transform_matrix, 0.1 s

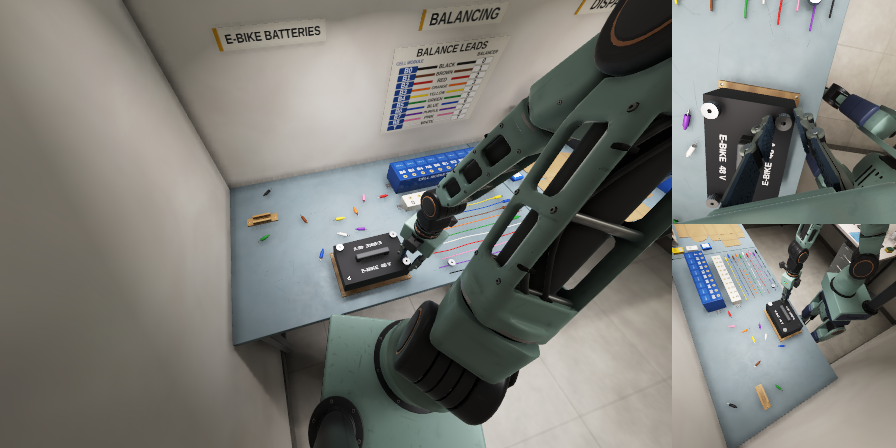R 314 -48 104, 0 0 -100, -69 -72 0, 33. Base. Camera -9 142 752, 56 6 -83, 10 -99 0
matrix: 0.723 -0.691 0.002 0.314 -0.691 -0.723 -0.001 -0.048 0.002 0.000 -1.000 0.104; gripper: 0.033
base: 0.000 0.000 0.000

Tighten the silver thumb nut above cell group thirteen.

matrix: 0.967 -0.253 0.002 0.315 -0.253 -0.967 -0.001 -0.048 0.002 0.000 -1.000 0.104
